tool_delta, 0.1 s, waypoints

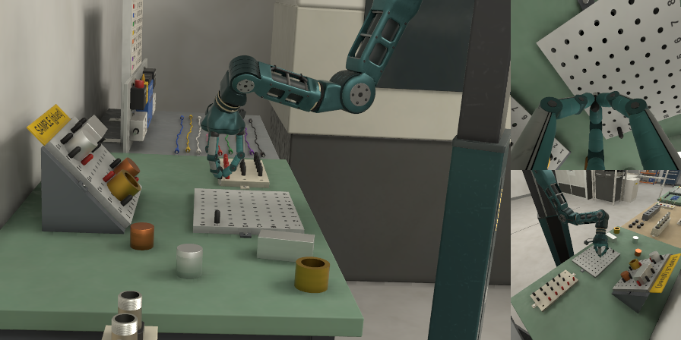R -56 405 1597, 0 100 1, 59 1 -81, 5, tips 0 -11 151, 8 5 151, -10 6 151. Base. Camera 499, 1 24 97, 100 -6 0

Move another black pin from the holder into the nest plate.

R427561505499500501516t500523485i472484477m528484478 B500500500
